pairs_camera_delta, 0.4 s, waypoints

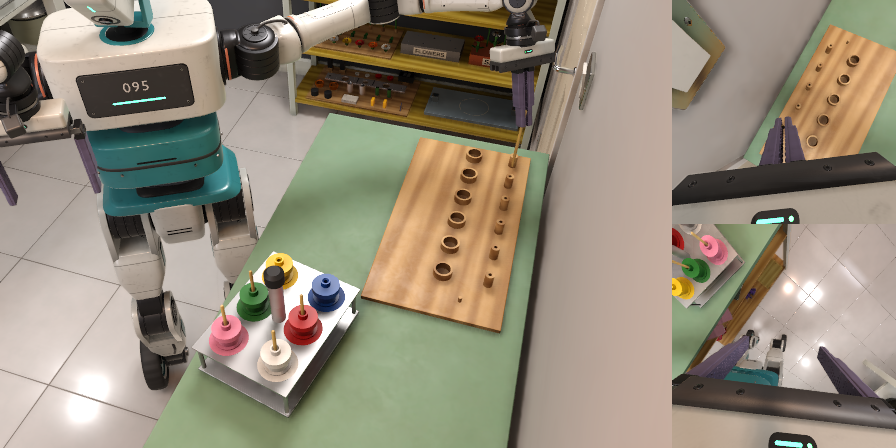R -484 -58 1094, 1 70 72, -98 16 -14, 128. L 413 -228 1399, 14 91 39, -95 23 -21, 5. Base. Camera 1055, -1 -70 -72

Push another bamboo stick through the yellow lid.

L: position x=-41 y=-23 z=-81 rotation rx=+0.0 ry=+0.0 rz=+0.1 grip=-5 | base forward=+0 left=+0 turn_left=+0.0
